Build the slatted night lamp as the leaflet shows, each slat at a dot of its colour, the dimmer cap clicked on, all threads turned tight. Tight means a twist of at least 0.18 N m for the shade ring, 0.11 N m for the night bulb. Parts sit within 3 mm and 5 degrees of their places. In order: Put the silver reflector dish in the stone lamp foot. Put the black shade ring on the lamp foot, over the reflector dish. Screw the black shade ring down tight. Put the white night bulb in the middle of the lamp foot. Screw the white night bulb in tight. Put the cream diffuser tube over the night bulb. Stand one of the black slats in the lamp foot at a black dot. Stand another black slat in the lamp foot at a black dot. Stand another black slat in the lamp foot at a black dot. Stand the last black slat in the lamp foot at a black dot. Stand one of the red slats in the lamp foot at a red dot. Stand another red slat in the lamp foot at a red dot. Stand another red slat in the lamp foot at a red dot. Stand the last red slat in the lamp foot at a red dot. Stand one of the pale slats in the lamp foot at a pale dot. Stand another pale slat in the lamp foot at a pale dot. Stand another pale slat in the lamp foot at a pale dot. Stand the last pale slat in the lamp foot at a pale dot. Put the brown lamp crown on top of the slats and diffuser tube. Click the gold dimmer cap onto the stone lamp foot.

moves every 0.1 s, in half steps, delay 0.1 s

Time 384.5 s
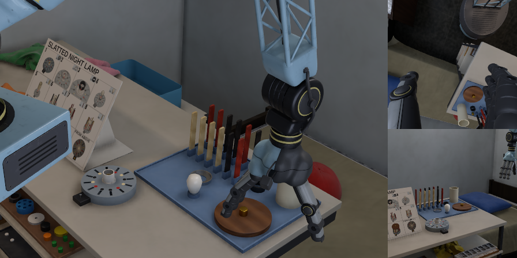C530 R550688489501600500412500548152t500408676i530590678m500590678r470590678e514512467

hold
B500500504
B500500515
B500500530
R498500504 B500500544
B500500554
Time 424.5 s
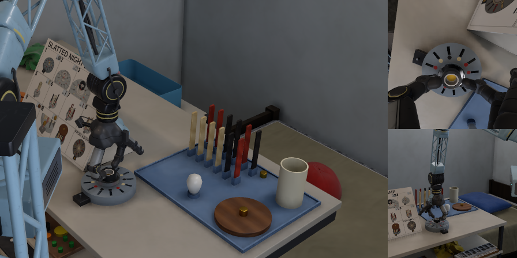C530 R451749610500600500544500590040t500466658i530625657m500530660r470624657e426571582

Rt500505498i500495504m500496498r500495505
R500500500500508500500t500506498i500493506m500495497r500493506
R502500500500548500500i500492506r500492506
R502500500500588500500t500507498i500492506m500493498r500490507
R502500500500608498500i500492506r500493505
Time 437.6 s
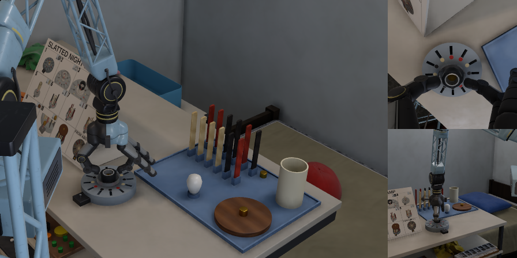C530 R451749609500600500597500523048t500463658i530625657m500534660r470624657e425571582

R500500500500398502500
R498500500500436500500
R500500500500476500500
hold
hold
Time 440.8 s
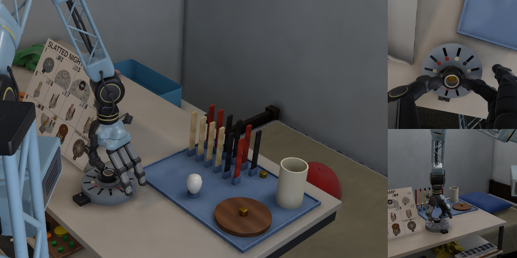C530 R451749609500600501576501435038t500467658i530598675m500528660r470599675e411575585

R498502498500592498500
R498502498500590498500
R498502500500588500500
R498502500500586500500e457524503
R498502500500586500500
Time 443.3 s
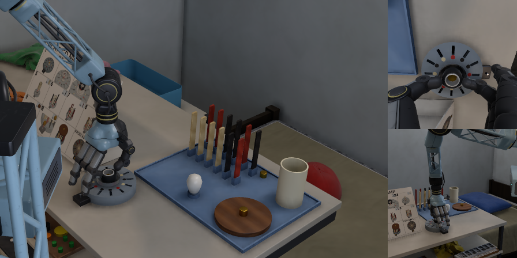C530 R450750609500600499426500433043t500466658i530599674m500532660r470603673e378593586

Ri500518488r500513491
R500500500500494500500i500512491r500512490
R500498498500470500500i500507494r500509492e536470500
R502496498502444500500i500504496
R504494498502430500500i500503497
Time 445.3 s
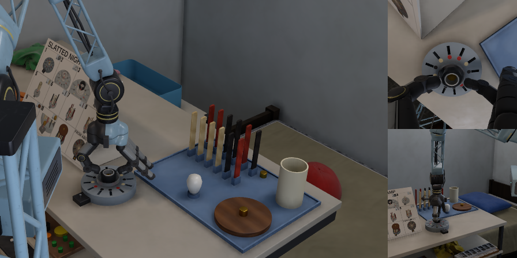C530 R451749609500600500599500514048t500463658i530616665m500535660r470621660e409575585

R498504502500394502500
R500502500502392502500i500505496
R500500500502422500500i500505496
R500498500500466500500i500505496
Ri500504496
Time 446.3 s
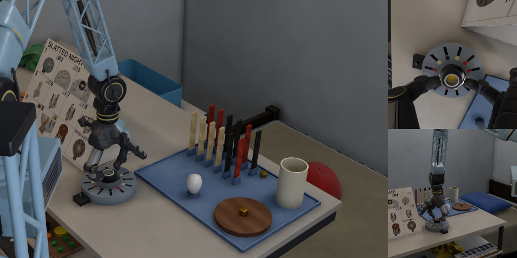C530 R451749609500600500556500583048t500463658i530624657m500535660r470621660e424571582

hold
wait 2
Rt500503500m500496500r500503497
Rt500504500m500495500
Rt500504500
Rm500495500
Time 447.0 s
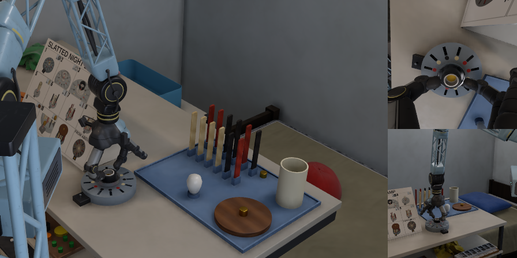C530 R451749610500600500556500583044t500465658i530624657m500532660r470621660e424572582

Rm500495500
Rt500503499i500499501m500498499
Rt500505498i500495505m500497498r500501499
Rt500507498i500493506m500494497r500497503
Ri500493506r500493505
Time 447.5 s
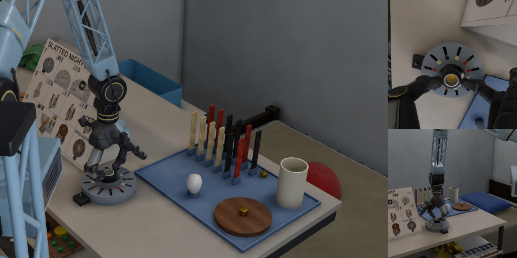C530 R451749609500600500556500583039t500466658i530624658m500528660r470620661e424572582

R502500502t500507498i500492506m500493498r500492506
R502502502500526500500i500492506r500493505e483506504
R502502500500572500500i500492506r500492505
R502502500500602498500i500492505r500493505
R502502500500608498500i500492505r500494504e438518512
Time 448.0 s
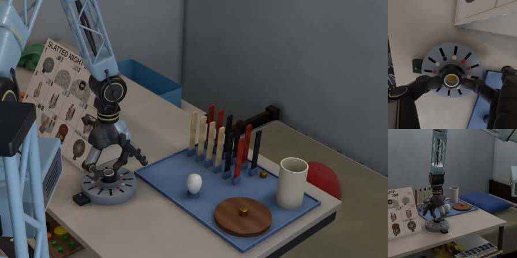C530 R451749609499600500574500568038t500467658i530612667m500528660r470610669e420572583

R502502500500606498500i500493504r500495503
R502502500500602498500i500493504r500500499
R502502500500598498500m500493497r500500499
R502502500500594498500i500495502r500498501
R502502500500590498500r500494503e451524507
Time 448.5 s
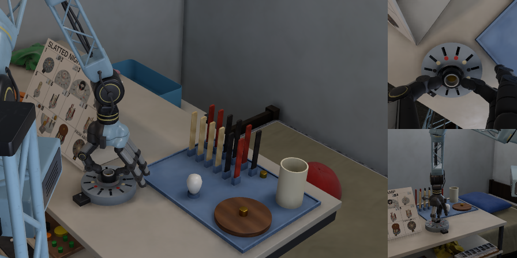C530 R451750609500600500598500479038t500467658i530601674m500528660r470604672e406577585

R502502500500588500500i500497501r500493504
R502502500500588500500i500496502
R502502498500588498500e459526504
R500502498498586498500
R500502500498586498500
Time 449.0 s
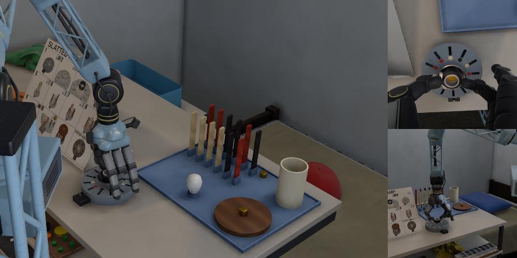C530 R451750609500600500552500415038t500467658i530596676m500528660r470597676e395582586

R500502500500586500500
R500502498500584500500e474518501
R498502500500584500500
R498502500500586498500e472522501
R498502500500584498500e462528500
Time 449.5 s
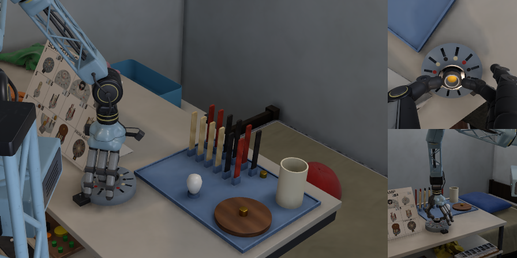C530 R451750609500600500476500403038t500467658i530595677m500529660r470597676e387587587

R498502500500582500500e462528500
R498502502500566500500e464530500
R500502500500534500500
hold
R500502500500500500500
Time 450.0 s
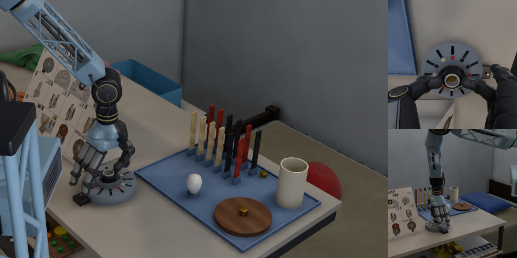C530 R450750609500600500424500435038t500468658i530595677m500529660r470597676e379593587

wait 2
Rt500503499m500495499
Rt500501500m500499500
Rt500499500m500501500
hold
Rt500498500m500502500
Rt500498500m500502500
Rt500495500m500504500
Rt500496500i500514493m500504500r500512493
Rt500497500i500517491r500520488
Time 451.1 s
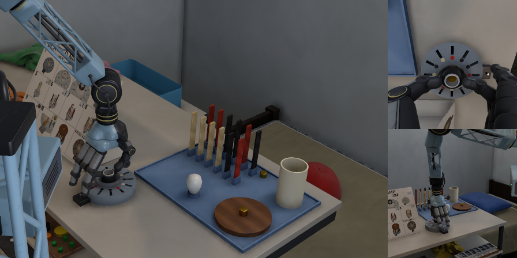C530 R450750609500600500424500435043t500466658i530595677m500531660r470597676e379593587

Rt500499500i500517490r500520487
R500498498500484500500i500514491r500514490e520484500
R500496498500452500500i500512491r500506495e540464498
R502494498500426500500i500511491r500505496
R502494498500416500500r500505496
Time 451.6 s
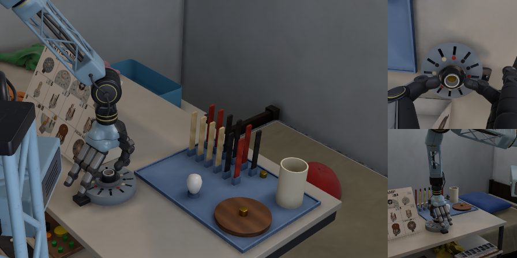C530 R450750609500600500435500424048t500463658i530617664m500534660r470617664e383589587

R498494500500414500500i500504496r500505496
R500494498500416500500r500505495e520482498
R502494498500416502500
R500498498500416502500i500501499r500504496
R500500500500416500500
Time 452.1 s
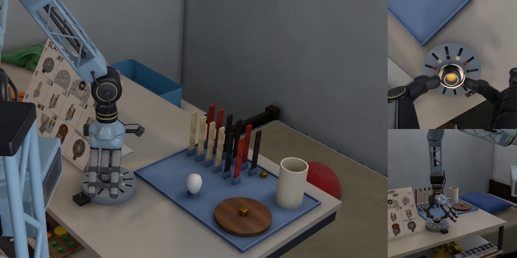C530 R450748608500600500508500400048t500463658i530624657m500534660r470621660e390583586

R502498500500414500500e524486499
R502498500500412500500
R500500502500412500500r500505496
R502500500500412500500
R500500500500412502500
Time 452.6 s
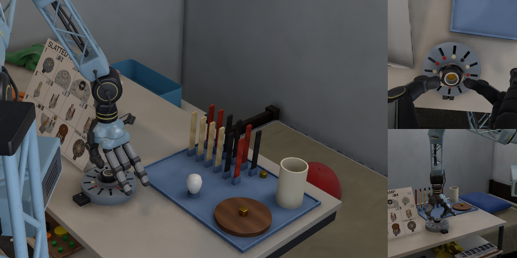C530 R451748609501600500578499437048t500463658i530624657m500534660r470622660e398579585

R500502500500412502500r500501499
R500506502500410502500e545488497
R500506502500408500500
R500506500500404500500
R500504500500400502500
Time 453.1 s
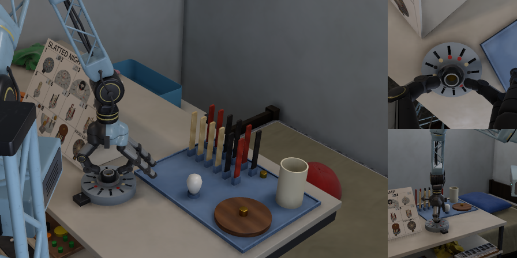C530 R451749609501600500599499516048t500463658i530625657m500534660r470625656e411575584

R500502500500394502500
R500500502500406502500
R500498500500448502500
R500500500
R500500500500500500500
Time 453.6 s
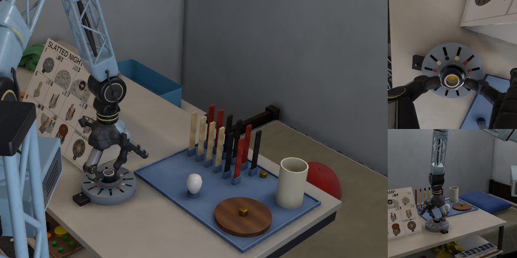C530 R451750609500600500556500583048t500463658i530625657m500534660r470625656e424572582

hold
R500500500
R500500502
R500500504
R500500502
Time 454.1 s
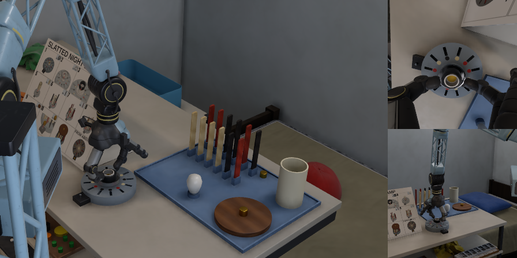C530 R451750610500600500556500583048t500463658i530625657m500534660r470625656e424572582

hold
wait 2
Rt500502500m500497500
Rt500505500m500495500
hold
Rm500495500
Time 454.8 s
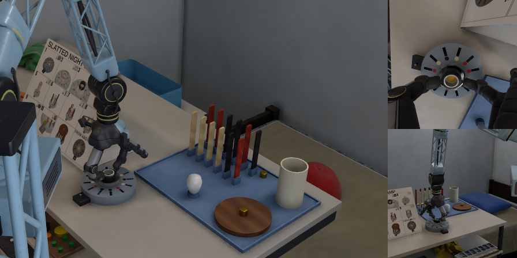C530 R451750610500600500556500583043t500465658i530625657m500531660r470625656e424572583

Rm500495500
Rt500503499i500499501m500499499r500499501
Rt500504498i500496504m500497498r500495504
Rt500506497i500493506m500494497r500493506
Rt500506498i500493506m500494498r500493506
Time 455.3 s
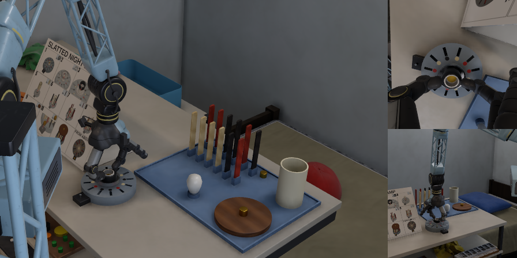C530 R451750610500600500556500583038t500467658i530623658m500528659r470623659e424572583

Rt500507498i500492506m500493498r500492506
R502500500500518498500i500492506r500492506
R502500500500562498500i500492506r500492506e459510508
R502502500500598498500i500492505r500492505
R502502500500608500500i500492505r500492505
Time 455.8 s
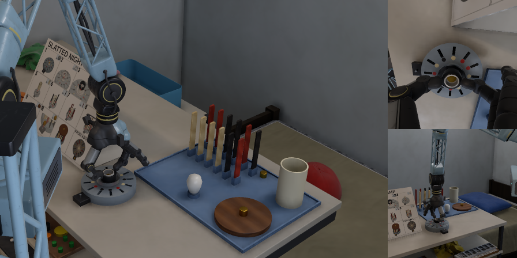C530 R451750609500600500578500563038t500467658i530611668m500528660r470612667e420573583

R502502498500604500500i500492505r500492505
R502502498500600498500i500492505r500492505
R502502498500596498500i500492504r500493504
R500502498500594498500e443526508
R500502498498592498500
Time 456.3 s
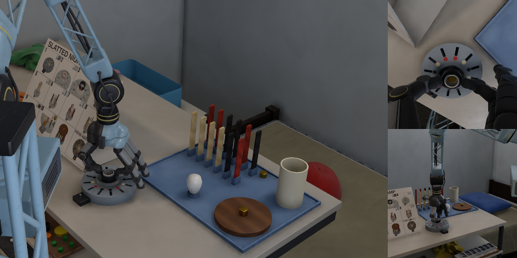C530 R451750609500600500597500475038t500467659i530599675m500528660r470600674e407577585

R500502498498590498500i500497501r500498500
R500502498500588500500
R500502498500586500500r500498501
R500502498500586498500i500499501r500497501e462522502
R498502498498586498500
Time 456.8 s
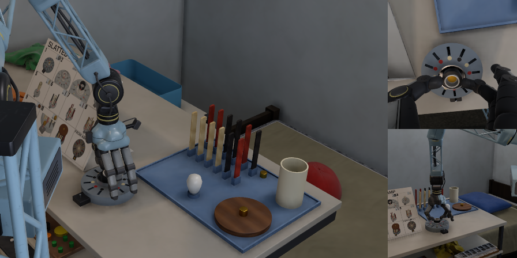C530 R451750609500600500547500412038t500468659i530595676m500529660r470597675e395582586

R498502498498586500500
R498502500500584500500
R498502500500582500500e474518501
R498502500500582500500e464528502
R496502500500584500500e460528500
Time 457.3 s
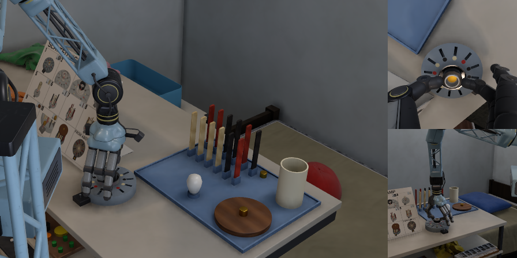C530 R451750609499600500470500404038t500468658i530595677m500529660r470594676e388587587

R496502500500584498500
R496502502498578498500e470524499
R498502502500552500500e474526501
R498502502500520500500
hold
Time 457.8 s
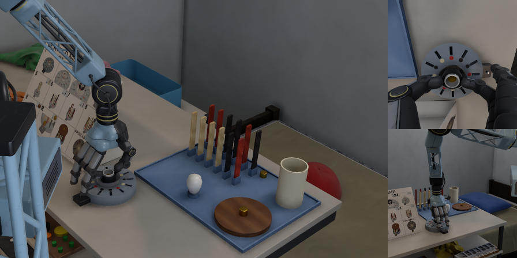C530 R450750609500600500420500440038t500468658i530595677m500529660r470594676e379593587

hold
Rt500504498m500493497
Rt500502499m500497499
Rt500499500m500501500
hold
Rt500499500m500502500
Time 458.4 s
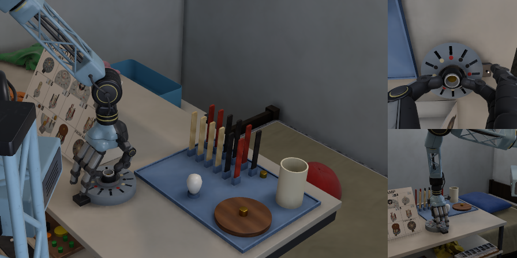C530 R450750609500600500420500440038t500468658i530595677m500529660r470594676e378594587

Rt500498500m500502500
Rt500496500m500503500
Rt500495500i500508496m500504500r500509496
Rt500497500i500517491m500504500r500519490
Ri500521487r500520489
R500500500500496500500i500519487r500518488
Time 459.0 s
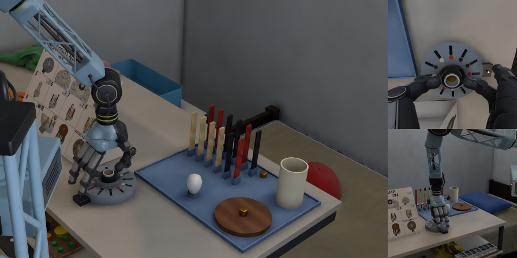C530 R450750609500600500420500439047t500464658i530602673m500533660r470602673e378594587

R500498498500468500500i500511491r500513490e538470500
R500496498500434500500i500510492r500510492
R504492498500418500500i500508493
R500492498500414500500i500505496r500503497
R498492500500414502500i500504496r500501499
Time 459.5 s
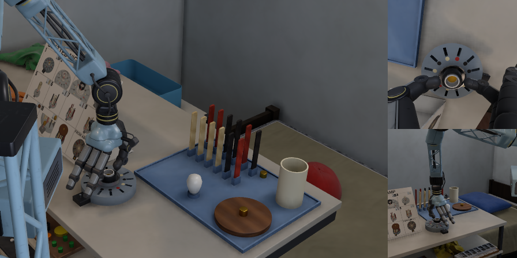C530 R451750609500600500450500413048t500463658i530621661m500535660r470624658e385588586

R502494496500414502500e522482498
R504496498500416500500
R500500498500416500500
R500500500500416500500
R504500500500414500500e530482497
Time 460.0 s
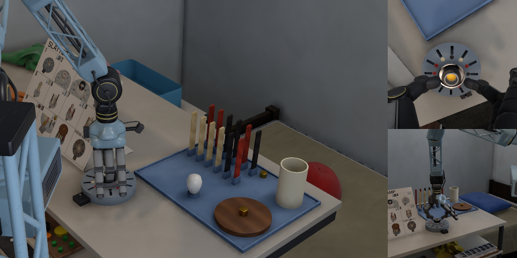C530 R450749608500600500527500404048t500463658i530624657m500535660r470625657e392583586

R502498500500414502500
R498500500500414502500
R502500502500412500500e536484498
R500500500500410500500
R498504500500410502500
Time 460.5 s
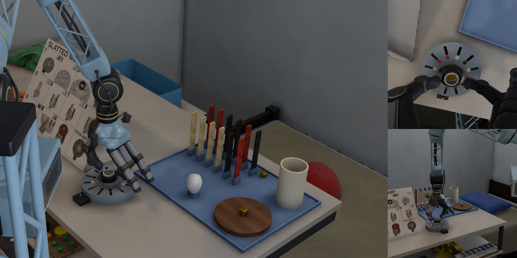C530 R451749609501600500588499453048t500463658i530625657m500535660r470625657e401578585

R500506500500410502500e553486496
R502506502500406502500
R500504502502402502500
R500502500502396502500
R500502500500390502500e553488492
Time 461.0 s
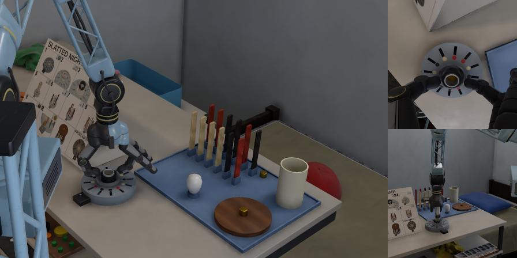C530 R451750609500600500593500538048t500463658i530625657m500535660r470625657e416574584

R498500502500420500500
R498500502500466500500
hold
hold
hold
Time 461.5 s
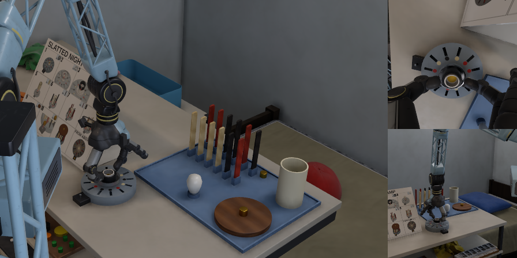C530 R451750609500600500558500582048t500463658i530625657m500535660r470625657e423572583

R500500502
hold
hold
hold
Rt500503500m500496500
Rt500504500m500495500
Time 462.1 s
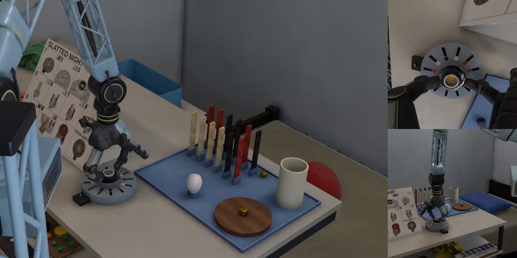C530 R451750610500600500558500581048t500463658i530625657m500535660r470625657e423572583

hold
Rm500495500
Rm500495500
Rt500503499i500499501m500498499r500499501
Rt500505498i500494505m500496498r500494505
Rt500507497i500493506m500494497r500493506
